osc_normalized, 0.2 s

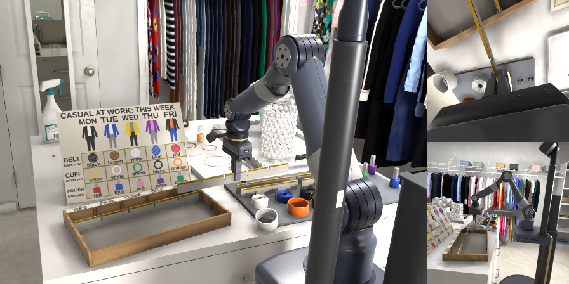R 544 36 999, -1 -1 -100, 100 6 -1, 3. Base. Camera -624 626 1592, 86 -37 -34, -39 -92 3

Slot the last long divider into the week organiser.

[-0.082, 0.293, -0.008, 0.001, -0.011, 0.028, 0.99, 0.000, 0.000, 0.000]
